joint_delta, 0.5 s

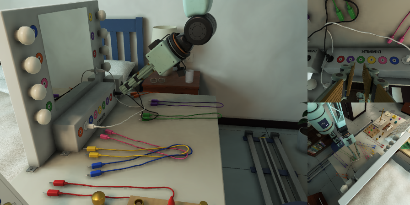R joints -8 60 128 19 -58 4, 838 15 152, 75 -18 -64, 23 97 1, 21. Torso joints 327. Camera 585 869 479, 17 -90 -41, -98 -17 -2

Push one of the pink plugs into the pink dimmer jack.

R391527443645535503499
